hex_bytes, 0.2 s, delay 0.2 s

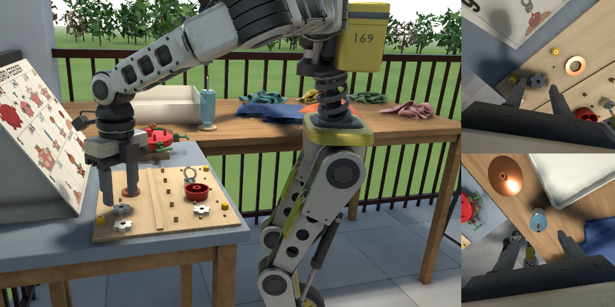R -75 116 1331, 0 100 0, 10 0 99, 76. L -204 318 663, 0 100 0, 59 0 81, 47. Base. Camera 1163, 1 32 95, 100 -3 0

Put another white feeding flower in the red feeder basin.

8008008008008008004F27FE7FE88A800800800924800800800
